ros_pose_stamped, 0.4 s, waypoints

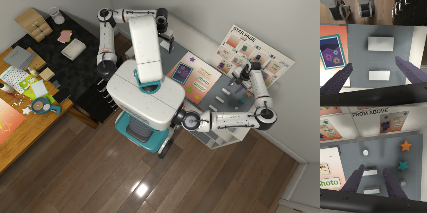R 475 -376 78, 0 1 -100, -39 -92 0, 56. L 444 168 151, 0 0 -100, -4 100 0, 128. Base. Camera -201 -217 1152, 27 16 -95, 53 -85 1
right_pose: {position: {x: 0.4750, y: -0.3758, z: 0.0775}, orientation: {x: -0.980, y: 0.199, z: 0.001, w: 0.003}}
right_gripper: {position: 0.0561}
left_pose: {position: {x: 0.4438, y: 0.1678, z: 0.1513}, orientation: {x: 0.022, y: -1.000, z: 0.000, w: 0.001}}
left_gripper: {position: 0.1280}
base: {forward: 0.0000, left: 0.0000, turn_left: 0.000}

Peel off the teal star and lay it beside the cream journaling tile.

right_pose: {position: {x: 0.4541, y: -0.4620, z: 0.0724}, orientation: {x: -0.972, y: 0.237, z: 0.001, w: 0.002}}
left_pose: {position: {x: 0.4439, y: 0.1679, z: 0.1512}, orientation: {x: 0.022, y: -1.000, z: -0.001, w: 0.000}}
